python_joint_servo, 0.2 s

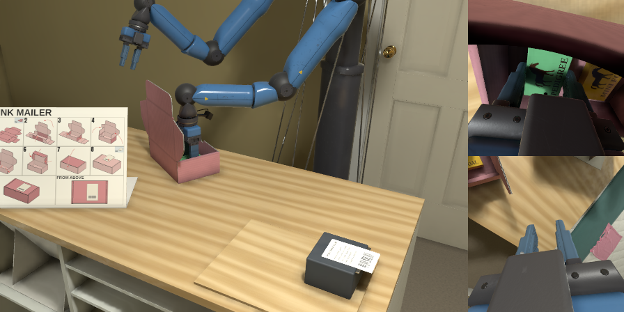R joints 8 37 98 13 -111 -88, 667 -252 318, 41 15 -90, 91 -8 41, 30. L joints -21 28 66 0 -95 22, 568 31 47, -1 1 -100, 2 -100 -1, 57. Torso joints 722. Base. Camera 1146 1326 737, -45 -78 -44, -87 50 0
right.servo_j([0.137, 0.650, 1.708, 0.219, -1.943, -1.540])
right.gripper.move(0.030)
left.servo_j([-0.363, 0.490, 1.157, -0.004, -1.655, 0.381])
left.gripper.move(0.057)
torso.move(0.722)
base.move(0.000, 0.000, 0.000)

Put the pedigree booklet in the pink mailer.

right.servo_j([0.139, 0.649, 1.710, 0.222, -1.942, -1.541])
left.servo_j([-0.361, 0.490, 1.107, -0.003, -1.597, 0.378])
left.gripper.move(0.048)
